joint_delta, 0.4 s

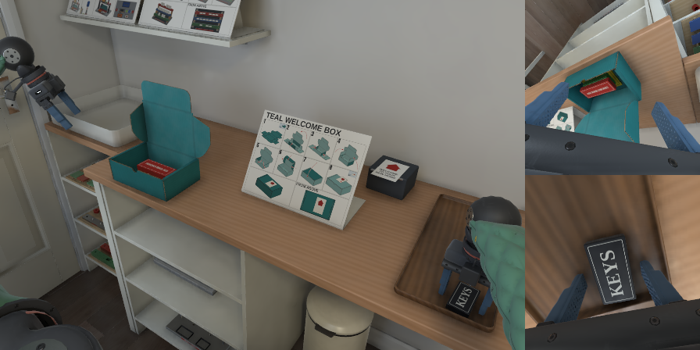R joints 98 81 -97 97 -89 91 27, 690 -663 19, 0 0 -100, -19 -98 0, 71. L joints 113 84 -90 120 109 -81 -9, 617 436 228, 30 -36 -88, 74 67 -2, 110. Torso joints 518. Base. Camera -24 -576 661, 75 43 -51, 50 -87 1

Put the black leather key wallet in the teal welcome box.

R500500500500501501500466 B500500500
